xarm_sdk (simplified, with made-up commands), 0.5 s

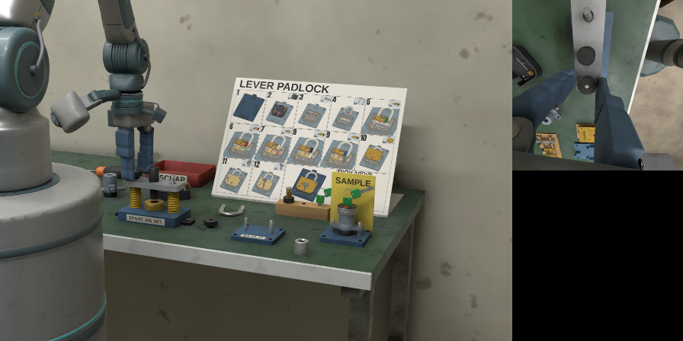R 474 131 100, 0 0 -100, -100 4 0, 35. Base. Camera -743 -943 518, 82 51 -25, 53 -85 1
arm.set_servo_cartesian([473.6, 131.2, 100.0, 180.0, -0.3, -92.5])
arm.set_gripper_position(333)
base.move(0.0, 0.0, 0.0)

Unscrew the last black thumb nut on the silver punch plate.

arm.set_servo_cartesian([479.2, 139.0, 100.2, 180.0, 0.1, -124.0])
arm.set_gripper_position(229)
